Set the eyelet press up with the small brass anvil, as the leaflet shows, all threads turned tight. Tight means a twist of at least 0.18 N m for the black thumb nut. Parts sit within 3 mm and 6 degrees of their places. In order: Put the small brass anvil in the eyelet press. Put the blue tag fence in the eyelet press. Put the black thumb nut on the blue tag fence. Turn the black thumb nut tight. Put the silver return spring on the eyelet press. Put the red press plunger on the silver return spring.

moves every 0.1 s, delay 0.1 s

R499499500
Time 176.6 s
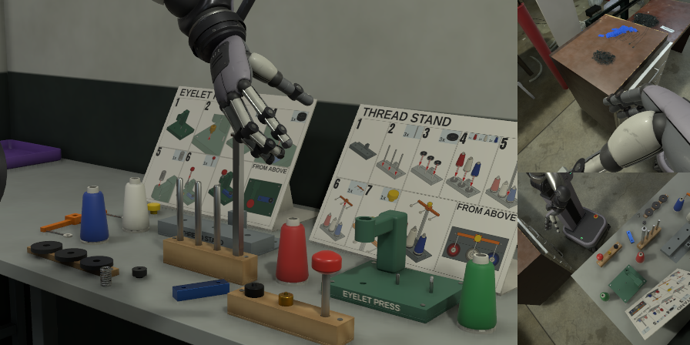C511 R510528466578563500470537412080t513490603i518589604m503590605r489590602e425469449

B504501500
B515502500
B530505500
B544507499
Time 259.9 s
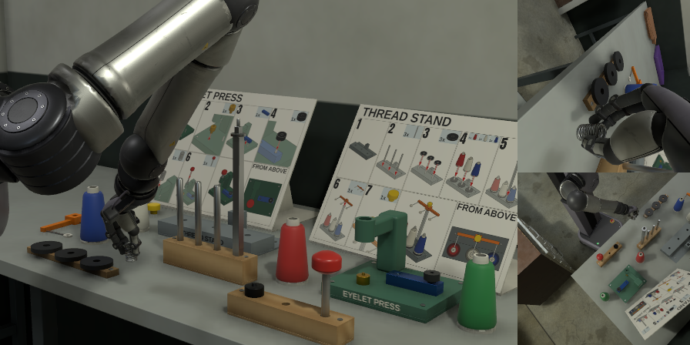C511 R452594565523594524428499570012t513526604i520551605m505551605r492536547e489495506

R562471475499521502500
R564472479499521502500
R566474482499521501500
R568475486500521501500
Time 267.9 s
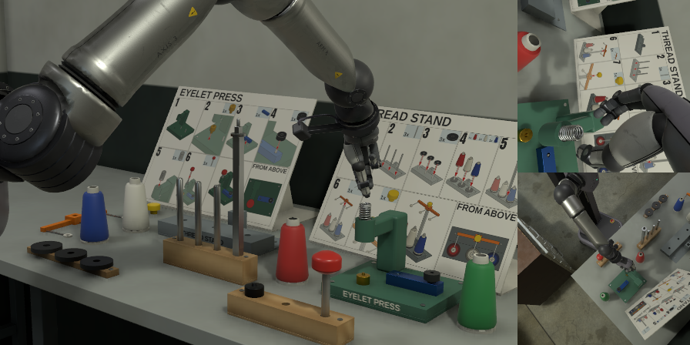C511 R544568563524597499511498599034t513516605i520563606m506563605r492534555e488487495

hold
hold
hold
B499499500
B493494500
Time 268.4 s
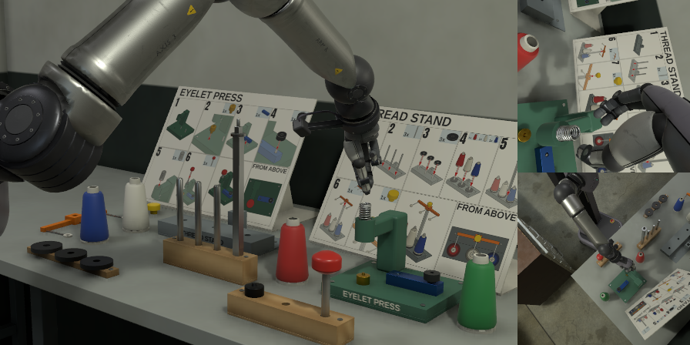C511 R544567563524597499511498599034t513516605i520563606m506563605r492534555e488486495

B482485500
B469475500
B460469500
B457466500
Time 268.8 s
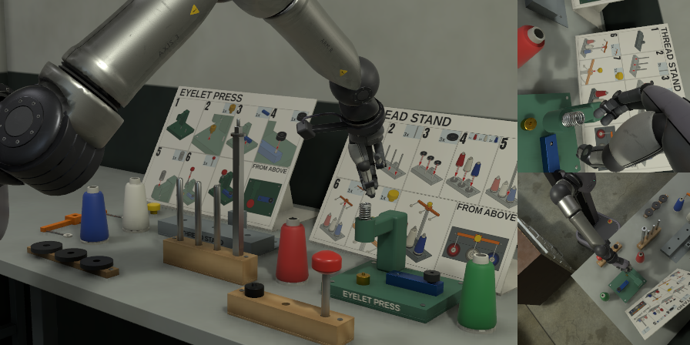C511 R546567556524597499511499599034t513516605i520563606m506563605r492534555e490486486

B461469499
B469475500
B482485500
hold
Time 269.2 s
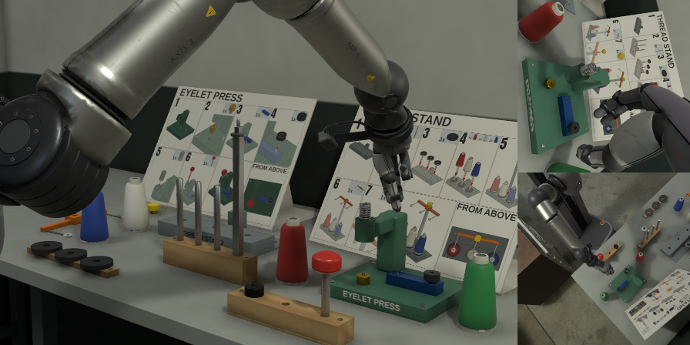C511 R551567534524597500511498599034t513516605i520563606m506563605r492534555e495486467

hold
hold
hold
hold
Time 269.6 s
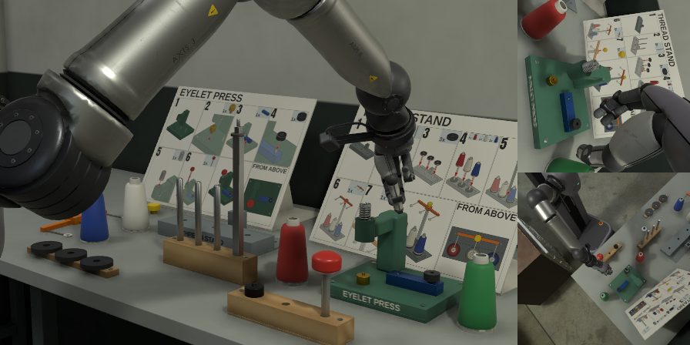C511 R551567534524597499511498599034t513516605i520563606m506563605r492534555e495486465

hold
hold
hold
R493500498500501500500t500493500i500507500m499507500
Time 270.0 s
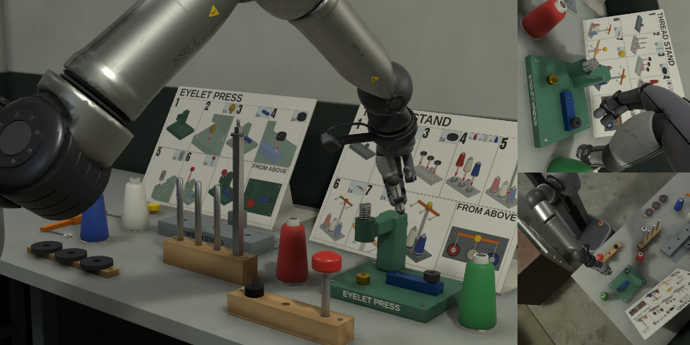C511 R552567533524597499511498599034t513516605i520563606m506563605r492534555e495486465

R487501496500502499500t500489500i500512500m499511500
R474502493499507498500t500490500i500510500
R462502491499512497500
R450502488498518496500
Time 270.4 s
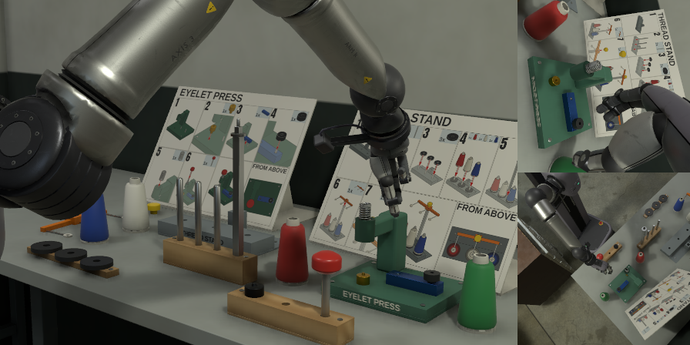C511 R549567532525597499514498599052t513507605i520573606m505572605r492534555e494485464

R444503485497521495500
R445505484497521495500
R450508484497520495500
R461512485497517496500
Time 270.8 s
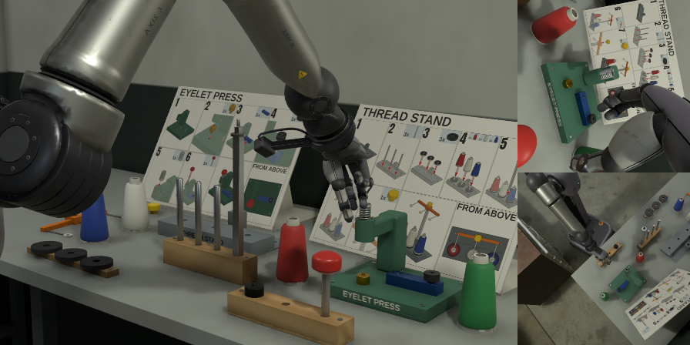C511 R535568529528596492531499595056t513505605i520574606m505574605r492534555e478476468

R472515487497514497500
R483515491498510498500
R492513495
R497508498
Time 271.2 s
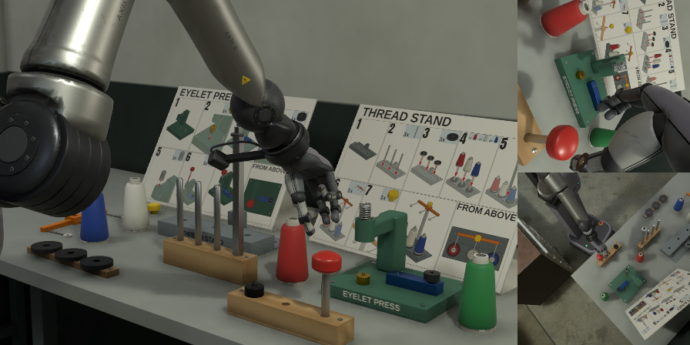C511 R522573523530594483549500587056t513505605i520574606m505574605r492534555e465474475

R499505498
R499502499
hold
hold
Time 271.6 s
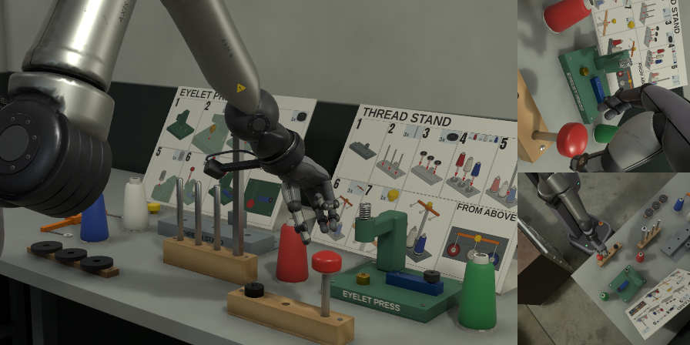C511 R522575523530594483551500586056t513505605i520574606m505574605r492534555e466475476

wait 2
R501503499
R502507498
R504513497
R505517497
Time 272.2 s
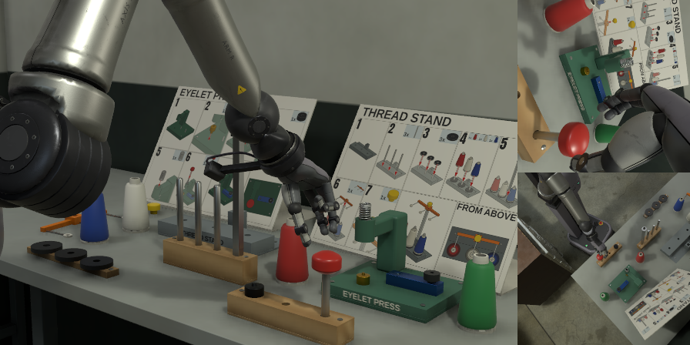C511 R522576523530594483551500586056t513505605i520574606m505574605r492534555e467475476

R506519497
R505518497
R504514497
R502510498
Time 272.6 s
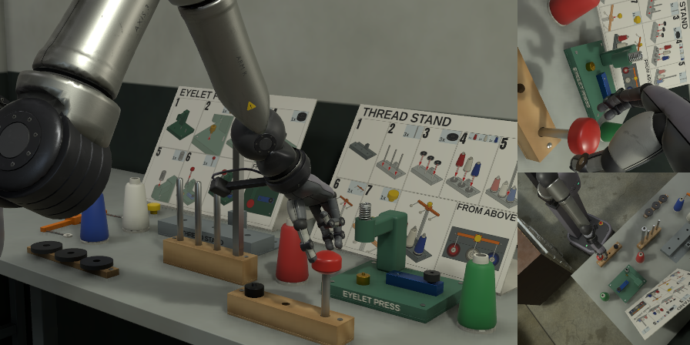C511 R524582522530594482551500586056t513505605i520574606m505574605r492534555e474478477

R501506498
R500503499
hold
hold
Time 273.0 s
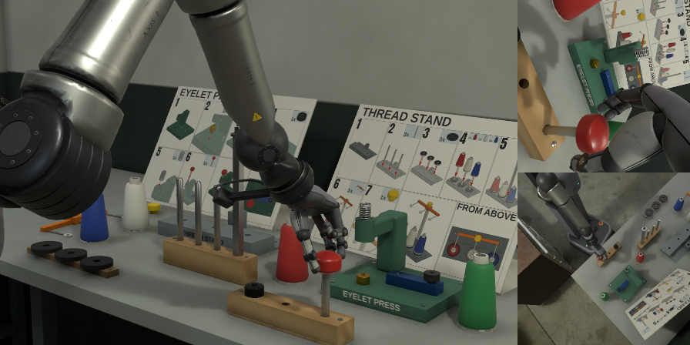C511 R525585521530594483550500586056t513505605i520574606m505574605r492534555e477480476

hold
Rt500505500i500496500m500495500
hold
Ri500496500m500495500
Rt500504500i500496500m500495500
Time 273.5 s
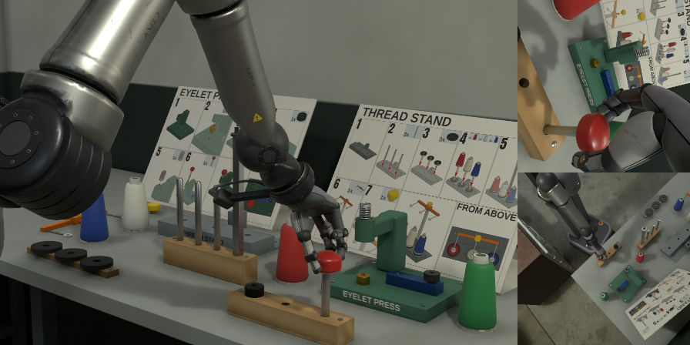C511 R525585521530594483551500586049t513509605i520570606m505569605r492534555e478480476

Rt500504500i500496500m500495500
Rt500504500i500495500m500495500
Rt500504500i500495500m500495500
Rt500504500i500495500m500496500
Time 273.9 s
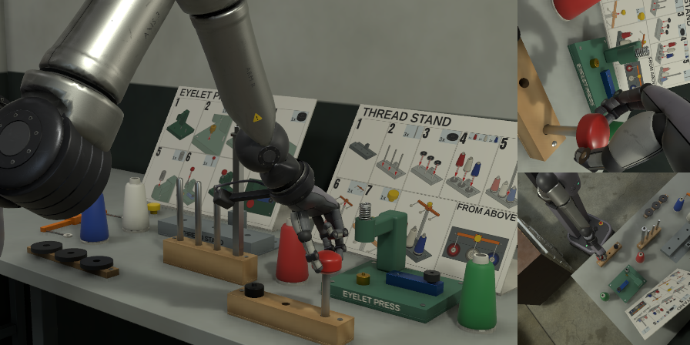C511 R525585521530594483551500586039t513513605i520565606m505564605r492534555e478480476

Rt500501500i500494500m500495500
Ri500499500m501500500
Rt500510499i500496499m500497499r500500499
Rt501519496i499493498m500494498r500500497
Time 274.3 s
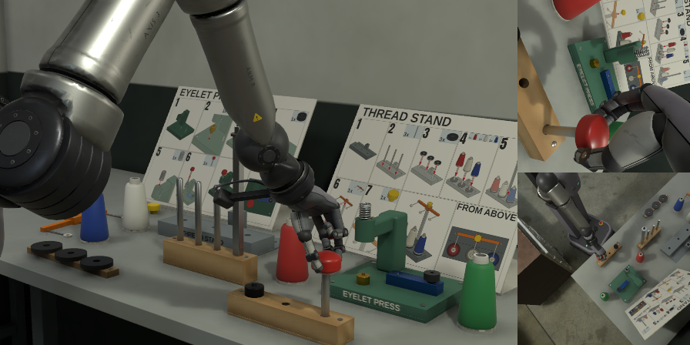C511 R525585521530594483551500586037t513512605i520562606m505561605r492534555e478480476

Rt502523495i499490498m500491497
Rm500490497
Rt502522494i499487497m500488496r500500498
Rr500500498
Rr500500498
hold
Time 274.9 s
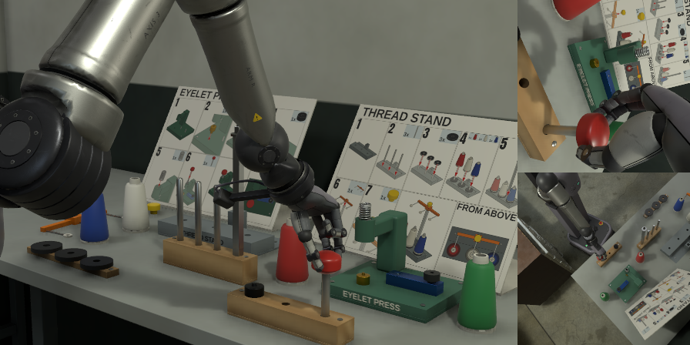C511 R525585521530594483551500586033t513515604i520562605m505561605r492534551e478480476

Rt502522495r500500498
hold
R499499500
R499494500r500501498
R499488500
R499480500
R498473500
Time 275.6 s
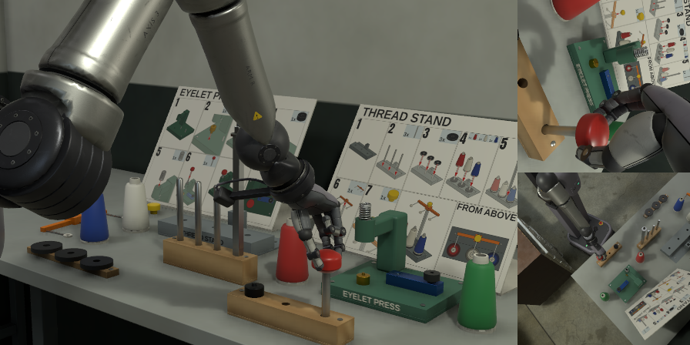C511 R525584521530594483551500586033t513515605i520561605m505561605r492535548e477479476

R500466503500499500500r500501500
R502461507500497500500
R506455517500491500500
R511451527500485499500
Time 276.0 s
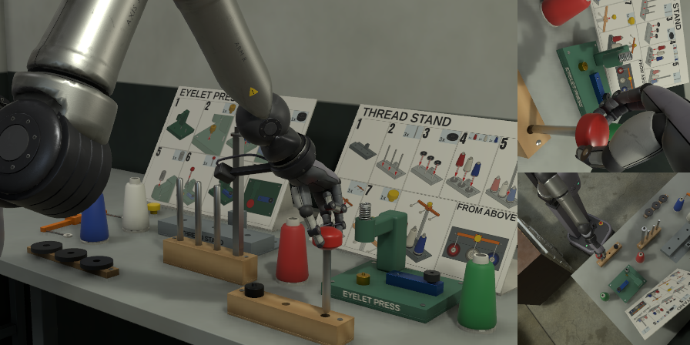C511 R525575522530594483550500587033t513515605i520561605m505561605r492535547e469475475

R514450536500481499500
R518450541500479499500e504501501
R519453546500478500500e512506505
R521456549500478500500
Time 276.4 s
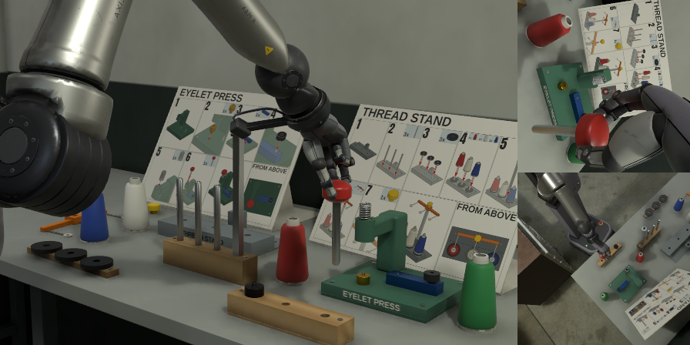C511 R530559532533594488534500594033t513515605i520561605m505561605r492536547e466473473

R522459551500478500500
R523463551500478500500
R522470550500479500500
R520479547501481499500
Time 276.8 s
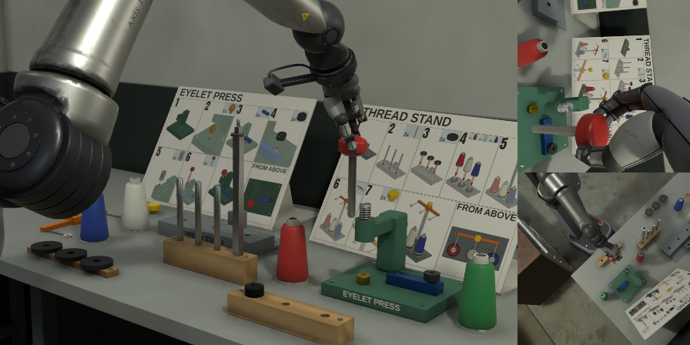C511 R537546548534594496510501600033t513515605i520561605m505561605r492536547e473478477

R516492539501486499500
R512504528501491499500
R506510517
R502510508
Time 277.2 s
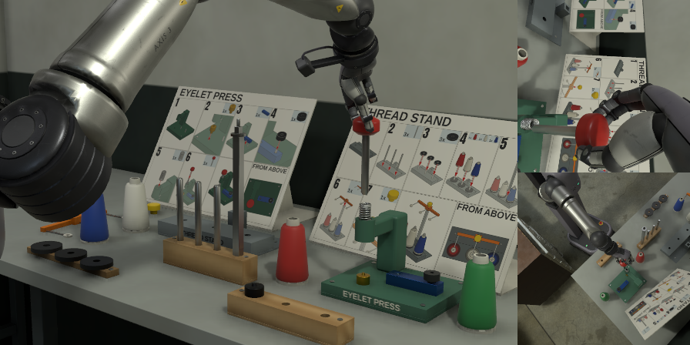C511 R543543561534594502492501600033t513515605i520561605m505561605r492536547e482488484

R500506503t503523494r500501499
hold
hold
hold
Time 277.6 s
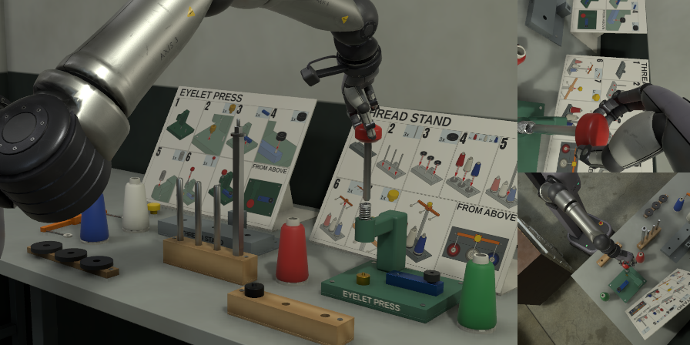C511 R544546564535594503491500600033t514515605i520561605m505560605r492536547e484490485

R498499499
hold
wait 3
R499497499500499501500
hold
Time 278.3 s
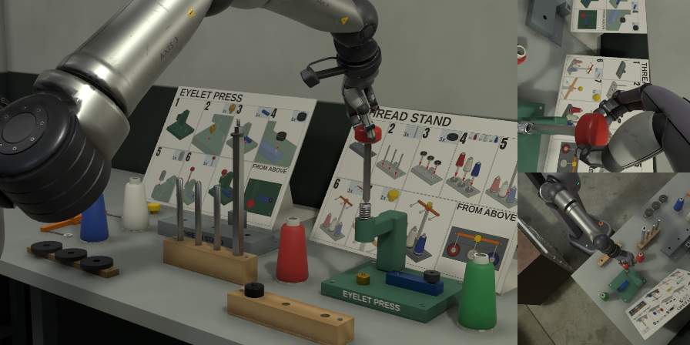C511 R544546564535594503491500600033t514515605i520561605m505560605r492537546e484490485

R499499499
R499501499
R498503499
R498504499
